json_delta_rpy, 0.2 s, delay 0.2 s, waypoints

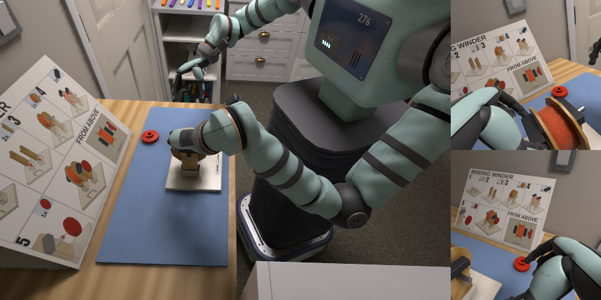R 423 -140 142, 20 58 -79, 93 -37 -3, 40, tips 13 3 105, 13 75 105, 5 37 62. L 473 32 131, -15 -42 -89, -93 38 -2, 27, tips 12 -11 104, 12 -63 105, 6 -38 53. Base. Camera 540 411 548, -26 -61 -75, -93 36 4

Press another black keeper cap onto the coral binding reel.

{"right": {"position": {"x": -0.9, "y": 0.5, "z": 0.3}, "rotation": {"roll": -0.1, "pitch": -0.1, "yaw": -0.5}, "thumb": {"thumb_x": 0.3, "thumb_y": -0.7, "thumb_z": 0.0}, "index": {"index_x": 0.0, "index_y": 0.2, "index_z": 0.0}, "middle": {"middle_x": 0.0, "middle_y": -0.4, "middle_z": -0.8}}, "left": {"position": {"x": 0.1, "y": -1.4, "z": -8.3}, "rotation": {"roll": -0.2, "pitch": -0.7, "yaw": 0.2}, "grip": 0.15, "thumb": {"thumb_x": 0.9, "thumb_y": -17.2, "thumb_z": -2.2}, "index": {"index_x": 2.1, "index_y": 16.6, "index_z": -3.8}, "middle": {"middle_x": 0.0, "middle_y": 0.0, "middle_z": -0.1}}, "base": {"forward": 0.6, "left": 0.6, "turn_left": -0.1}}
